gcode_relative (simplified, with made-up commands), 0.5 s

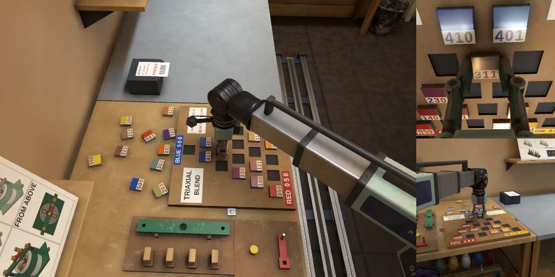R 569 -449 32, 0 0 -100, 0 -100 0, 35. Base. Camera 594 131 842, 2 -60 -80, -100 -3 0

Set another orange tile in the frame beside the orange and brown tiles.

G91 G1 X-0.1 Y0.0 Z3.2 A0.0 B0.0 C0.0 S49.8
